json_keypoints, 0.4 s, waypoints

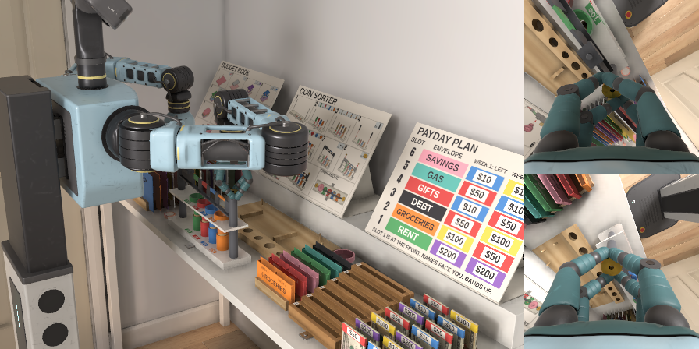R 350 -91 195, 0 -1 -100, -90 44 0, 0, tips 19 -10 131, 19 2 129, -19 9 131, -19 -3 128. L 352 210 200, 0 0 -100, -82 58 0, 0, tips 21 -5 125, 19 -13 133, -19 7 125, -19 15 134. Base. Camera -394 -1441 788, 49 80 -34, 85 -52 0
{"right": {"points": [351.0, -89.7, 314.6, 359.4, -94.9, 194.6, 341.4, -86.2, 194.6], "thumb": [19.1, -9.5, 130.7], "index": [18.6, 2.1, 128.9], "middle": [-18.6, 9.3, 130.5], "ring": [-18.6, -3.5, 128.4]}, "left": {"points": [351.7, 209.9, 319.6, 343.8, 215.5, 199.5, 360.1, 203.9, 199.6], "thumb": [20.9, -5.3, 125.3], "index": [18.6, -13.4, 133.0], "middle": [-18.6, 7.2, 124.9], "ring": [-18.6, 15.2, 133.6]}, "base": [0.0, 0.0, 0.000]}

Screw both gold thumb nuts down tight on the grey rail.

{"right": {"points": [351.0, -89.2, 316.1, 371.2, -100.6, 196.1, 329.6, -80.0, 196.1], "thumb": [18.2, -18.2, 130.7], "index": [18.6, 24.7, 131.6], "middle": [-18.6, 20.4, 131.3], "ring": [-18.6, -24.3, 131.5]}, "left": {"points": [350.1, 209.1, 317.5, 330.5, 223.4, 197.5, 370.1, 195.0, 197.6], "thumb": [17.7, 27.8, 132.0], "index": [18.6, -18.0, 131.0], "middle": [-18.6, -29.2, 131.8], "ring": [-18.6, 18.2, 131.1]}, "base": [0.0, 0.1, 0.000]}
